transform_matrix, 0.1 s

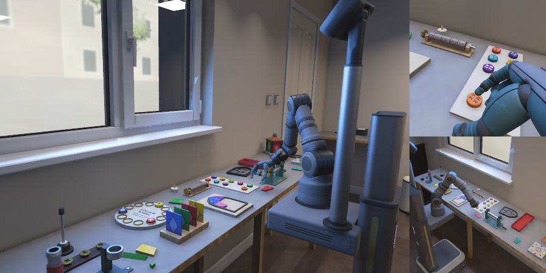R 388 -159 82, 2 59 -81, 100 -3 0, 31, tips 13 9 105, 12 70 106, 5 36 63. Base. Camera -245 1151 524, 59 -79 -16, -80 -60 2
matrix: 0.024 0.999 0.022 0.388 0.807 -0.032 0.589 -0.159 0.589 0.004 -0.808 0.082; gripper: 0.031; thumb: 0.013 0.009 0.105; index: 0.012 0.070 0.106; middle: 0.005 0.036 0.063
base: 0.000 0.000 0.000

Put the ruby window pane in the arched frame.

matrix: 0.107 0.994 0.031 0.369 0.937 -0.111 0.331 -0.215 0.333 -0.006 -0.943 0.056
